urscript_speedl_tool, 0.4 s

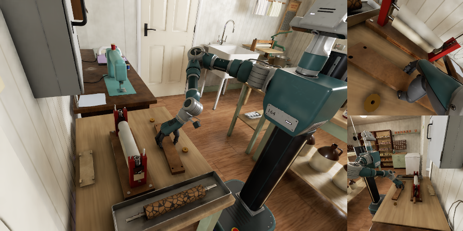R 32 581 633, 0 100 0, -95 0 -30, 52, tips 15 15 124, 23 81 125, 6 82 125, -10 41 63, -21 39 57. Base. Camera 1339, 6 55 84, 99 -10 0

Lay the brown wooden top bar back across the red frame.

speedl(in_tool([0.001, 0.002, -0.037, 0.00, 0.00, 0.00]), a=5)
rq_move(156)
set_thumb([0.000, 0.003, -0.003])
set_index([0.000, -0.003, 0.000])
set_middle([0.000, -0.003, 0.000])
set_ring([0.000, 0.000, -0.007])
set_little([-0.001, 0.001, -0.006])
set_base([0.000, 0.000, 0.000])
